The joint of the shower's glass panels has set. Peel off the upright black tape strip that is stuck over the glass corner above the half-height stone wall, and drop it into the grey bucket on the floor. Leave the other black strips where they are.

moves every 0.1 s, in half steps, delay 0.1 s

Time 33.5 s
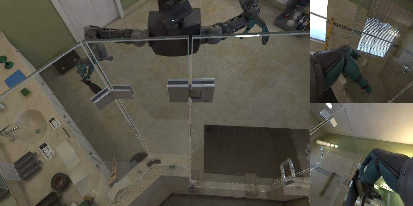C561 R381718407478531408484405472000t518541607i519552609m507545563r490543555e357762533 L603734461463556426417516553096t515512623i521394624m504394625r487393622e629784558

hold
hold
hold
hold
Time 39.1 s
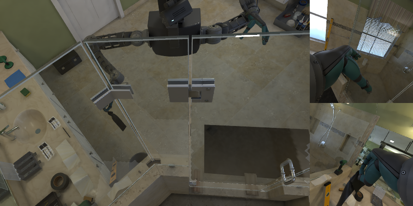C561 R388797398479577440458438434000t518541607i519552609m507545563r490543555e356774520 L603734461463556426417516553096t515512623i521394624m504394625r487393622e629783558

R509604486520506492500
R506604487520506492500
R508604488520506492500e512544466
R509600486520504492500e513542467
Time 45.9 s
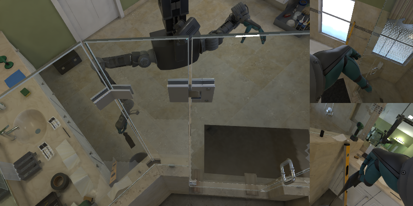C561 R391878394486593466447463424000t518541608i519552608m507545563r490543555e362796492 L617772492485556419405516529096t515512623i521394624m504394625r487393622e615821593

R500536500e500536500 L500536500e500536500
R500534500e500534500 L500534500e502534501
R500540500e500540500 L500540500e500540500
R500542500e500540500 L500542500e500542500
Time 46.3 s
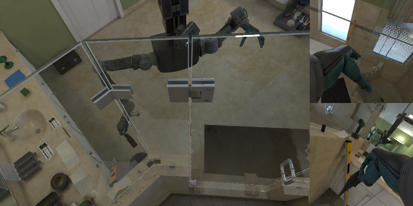C561 R391886394486593466447463424000t518541608i519552608m507545563r490543555e362804492 L617780492485556419405516529096t515512623i521394624m504394625r487393622e615829593

R500540500e500540500 L500540500e500542500
R500536500e500536500 L500536500e500536500
R500536500e500536500 L500536500e500536500
R500538500e500538500 L500538500e500538500
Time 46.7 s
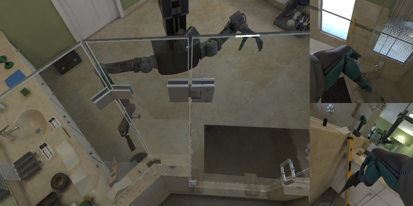C561 R391895394486593466447463424000t518541608i519552608m507545563r490543555e362813492 L617789492485556419405516529096t515512623i521394624m504394625r487393622e615837593

R500536500e500536500 L500536500e502536501
R500538500e500540500 L500538500e500538500
R500536500e500538500 L500536500e500538500
R500532500e500532500 L500532500e500534500
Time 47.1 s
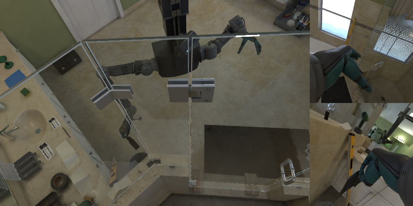C561 R391903394486593466447464424000t518541608i519552608m507545563r490543555e362821492 L617797492485556419405516529096t515512623i521394624m504394625r487393622e615845593

R500530500e500530500 L500532500e500530500
R500534500e500534500 L500534500e500534500
R500536500e500534500 L500534500e499534502
R500536500e500536500 L500536500e500536500
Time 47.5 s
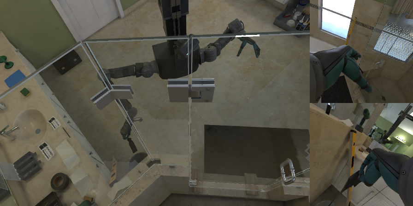C561 R391910394486593466447464424000t518541608i519552608m507545563r490543555e362828492 L617804492485556419405516529096t515512623i521394624m504394625r487393622e615853593

R500538500e500538500 L500538500e500538500
R500536500e500536500 L500536500e500538500
R500534500e500534500 L500534500e500534500
R500532500e500532500 L500532500e502532501
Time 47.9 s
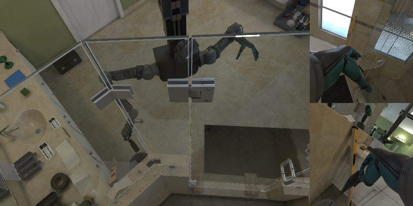C561 R391919394486593466447463424000t518541608i519552608m507545563r490543555e362838492 L617813492485556419405516529096t515512623i521394624m504394625r487393622e615862593

R500536500e500536500 L500536500e500536500
R500534500e500536500 L500534500e500536500
R500532500e500532500 L500532500e500532500
R500532500e500532500 L500532500e500532500
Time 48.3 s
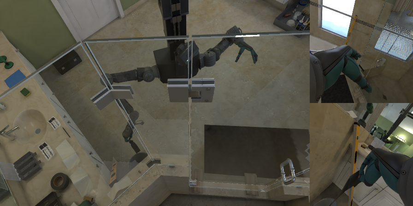C561 R391925394486593466447463424000t518541608i519552608m507545563r490543555e362844492 L617819492485556419405516529096t515512623i521394624m504394625r487393622e615868593

R500530500e500532500 L500532500e500532500
R500530500e500530500 L500530500e500530500
R500530500e500530500 L500530500e500530500
R500530500e500530500 L500530500e502530501
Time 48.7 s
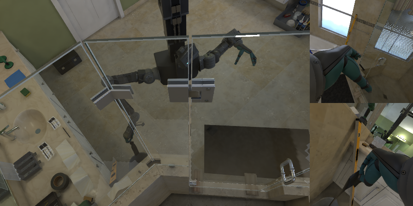C561 R391933394486593466447463424000t518541608i519552608m507545563r490543555e362852492 L617827492485556419405516529096t515512623i521394624m504394625r487393622e615876593

R500530500e501532503 L500530500e503530499
R500528500e501532504 L500526500e508530496
R500520500e501526504 L500520500e508524496
R500514500e499516502 L500514500e502514501
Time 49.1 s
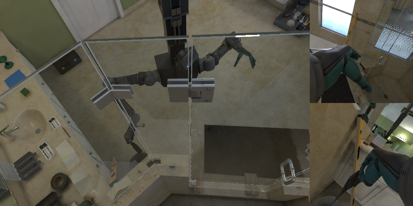C561 R391938394486593466447463424000t518541608i519552608m507545563r490543555e362857492 L617832492485556419405516529096t515512623i521394624m504394625r487393622e616881592

R500508500 L500510500e500510500
hold
hold
hold
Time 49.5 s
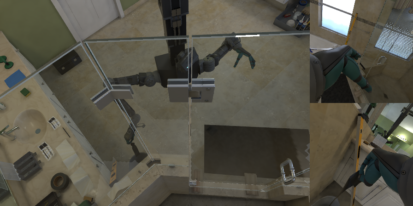C561 R391940394486593466447463424000t518541608i519552608m507545563r490543555e362859492 L617834492485556419405516529096t515512623i521394624m504394625r487393622e617883592

hold
R500502500
R500504500 L500502500
R500508500e500508500 L500508500e500508500
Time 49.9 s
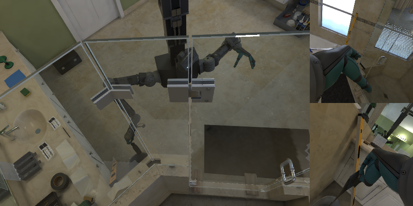C561 R391940394486593466447463424000t518541608i519552608m507545563r490543555e362860492 L617834492485556419405516529096t515512623i521394624m504394625r487393622e617883592

R500516500e500516500 L500516500e500516500
R500524500e500524500 L500524500e500524500
R500532500e500532500 L500532500e500532500
R500540500e500540500 L500540500e500540500
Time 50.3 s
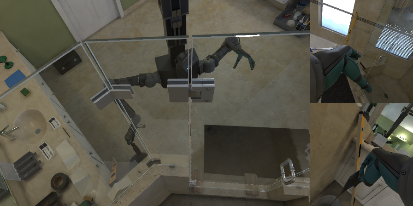C561 R391944394486593466447463424000t518541608i519552608m507545563r490543555e362863492 L617838492485556419405516529096t515512623i521394624m504394625r487393622e616887592

R500546500e501544498 L500546500e497546501
R500552500e499548496 L500552500e492550506
R500548500e499544497 L500548500e494546504
R500542500e500540500 L500542500e500542500
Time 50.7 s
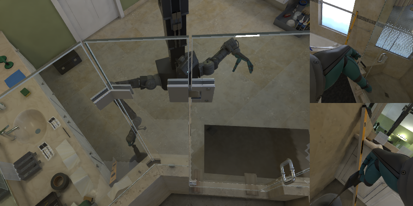C561 R391956394486593466447464424000t518541608i519552608m507545563r490543555e362875492 L617849492485556419406516529096t515512623i521394624m504394625r487393622e615899593

R500542500e500542500 L500542500e500542500
R500540500e500540500 L500540500e500540500
R500536500e500538500 L500538500e500538500
R500536500e500536500 L500536500e500536500
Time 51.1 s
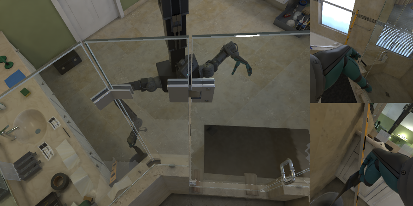C561 R391963394486593466447463424000t518541608i519552608m507545563r490543555e362881492 L617857492485556419405516529096t515512623i521394624m504394625r487393622e615906593

R500538500e500536500 L500536500e500536500
R500538500e500538500 L500538500e500538500
R500538500e500538500 L500538500e500538500
R500538500e500538500 L500538500e500538500
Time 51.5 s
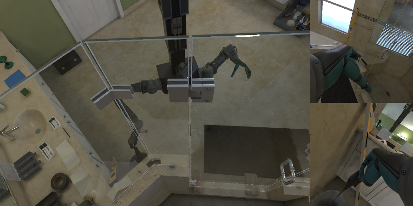C561 R391971394486593466447463424000t518541608i519552608m507545563r490543555e362889492 L617865492485556419405516529096t515512623i521394624m504394625r487393622e615914593

R500538500e500538500 L500538500e500538500
R500534500e499536502 L500536500e503536499
R500538500e500538500 L500538500e500538500
R500536500e500536500 L500536500e500536500
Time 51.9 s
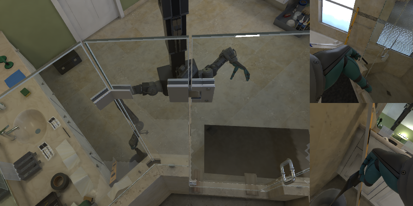C561 R391979394486593466447463424000t518541608i519552608m507545563r490543555e362897492 L617873492485556419405516529096t515512623i521394624m504394625r487393622e615922593

R500536500e500536500 L500534500e500536500
R500532500e500532500 L500532500e500532500
R500532500e500532500 L500534500e499534502
R500534500e500534500 L500536500e500534500
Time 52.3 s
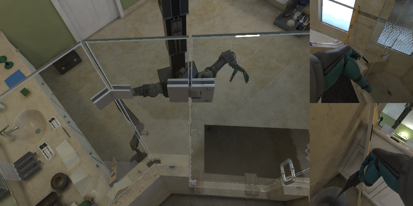C561 R391988394486593466447463424000t518541608i519552608m507545563r490543555e362907492 L617882492485556419405516529096t515512623i521394624m504394625r487393622e615931593

R500536500e500536500 L500534500e503536499
R500534500e500534500 L500532500e503534499
R500534500e500536500 L500536500e499536502
R500536500e500538500 L500538500e499536502
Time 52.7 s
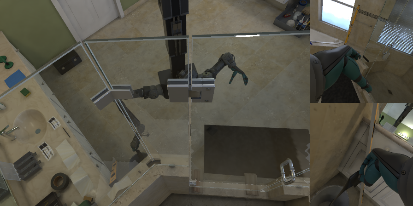C561 R391995394486593466447463424000t518541608i519552608m507545563r490543555e362913492 L617888492485556419405516529096t515512623i521394624m504394625r487393622e616937593

R500540500e500540500 L500540500e500540500
R500540500e500540500 L500538500e500540500
R500536500e500536500 L500536500e500536500
R500536500e500536500 L500536500e500536500
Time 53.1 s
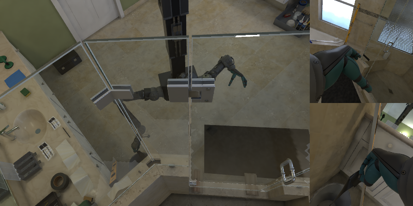C561 R391999394486593466447463424000t518541608i519552608m507545563r490543555e362923492 L617898492485556419406516529096t515512623i521394624m504394625r487393622e615947593

R500536500e500536500 L500536500e500536500
R500530500e501532503 L500530500e505532497
R500520500e501526504 L500520500e508524494
R500512500e501516504 L500512500e506514496
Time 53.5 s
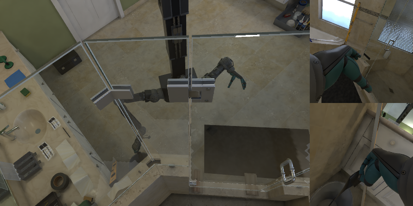C561 R391999394486593466447463424000t518541608i519552608m507545563r490543555e362929492 L617904492485556419405516529096t515512623i521394624m504394625r487393622e616953593

L500504500
hold
hold
hold
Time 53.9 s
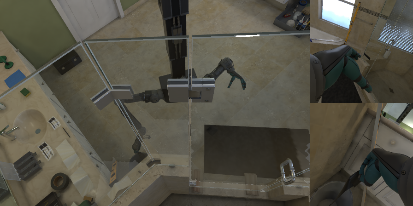C561 R391999394486593466447463424000t518541608i519552608m507545563r490543555e362930492 L617904492485556419405516529096t515512623i521394624m504394625r487393622e617954592

hold
hold
hold
hold
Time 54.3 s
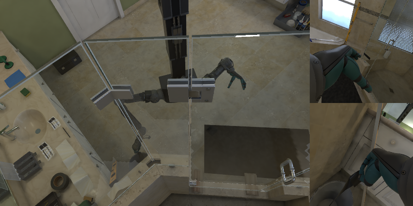C561 R391999394486593466447463424000t518541608i519552608m507545563r490543555e362931492 L617905492485556419405516529096t515512623i521394624m504394625r487393622e617954592

hold
hold
hold
hold
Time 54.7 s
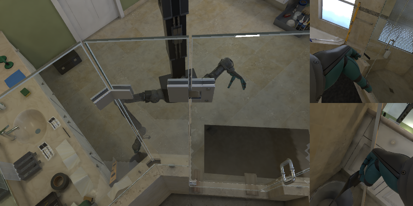C561 R391999394486593466447463424000t518541608i519552608m507545563r490543555e362931492 L617905492485556419405516529096t515512623i521394624m504394625r487393622e617954592

hold
hold
hold
hold
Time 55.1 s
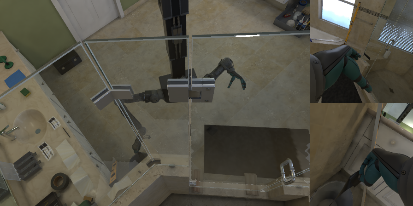C561 R391999394486593466447463424000t518541608i519552608m507545563r490543555e362931492 L617905492485556419405516529096t515512623i521394624m504394625r487393622e617954592

hold
hold
hold
hold
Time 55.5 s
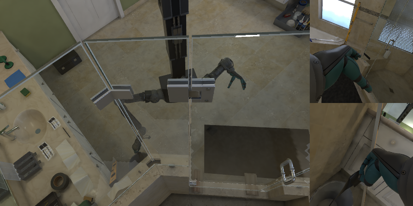C561 R391999394486593466447463424000t518541608i519552608m507545563r490543555e362931492 L617905492485556419405516529096t515512623i521394624m504394625r487393622e617954592

hold
hold
hold
hold
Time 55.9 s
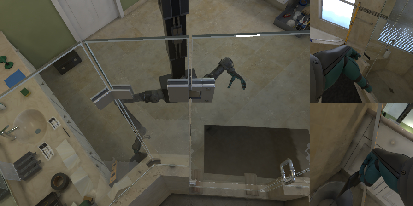C561 R391999394486593466447463424000t518541608i519552608m507545563r490543555e362931492 L617905492485556419405516529096t515512623i521394624m504394625r487393622e617954592

hold
hold
hold
hold
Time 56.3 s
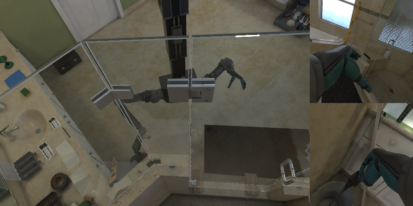C561 R391999394486593466447463424000t518541608i519552608m507545563r490543555e362931492 L617905492485556419405516529096t515512623i521394624m504394625r487393622e617954592

hold
hold
hold
hold
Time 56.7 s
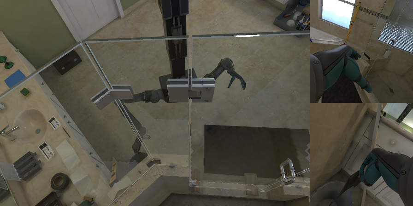C561 R391999394486593466447463424000t518541608i519552608m507545563r490543555e362931492 L617905492485556419405516529096t515512623i521394624m504394625r487393622e617954592

hold
hold
hold
hold
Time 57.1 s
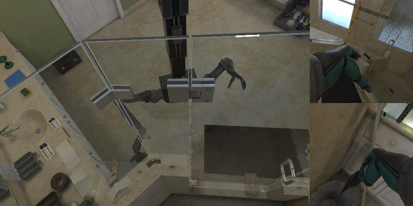C561 R391999394486593466447463424000t518541608i519552608m507545563r490543555e362931492 L617905492485556419405516529096t515512623i521394624m504394625r487393622e617954592

hold
hold
hold
hold
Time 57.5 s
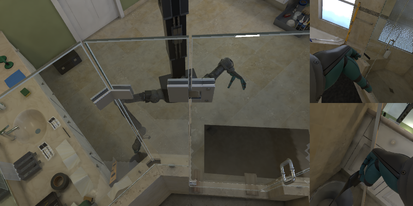C561 R391999394486593466447463424000t518541608i519552608m507545563r490543555e362931492 L617905492485556419405516529096t515512623i521394624m504394625r487393622e617954592

hold
hold
hold
hold
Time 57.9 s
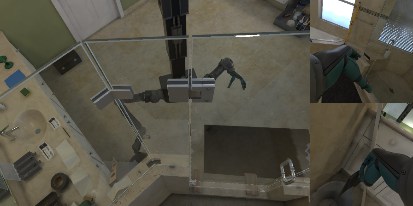C561 R391999394486593466447463424000t518541608i519552608m507545563r490543555e362931492 L617905492485556419405516529096t515512623i521394624m504394625r487393622e617954592

hold
hold
hold
hold
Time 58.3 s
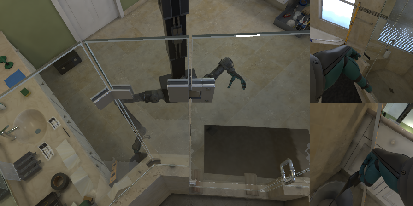C561 R391999394486593466447463424000t518541608i519552608m507545563r490543555e362931492 L617905492485556419405516529096t515512623i521394624m504394625r487393622e617954592

hold
hold
hold
hold
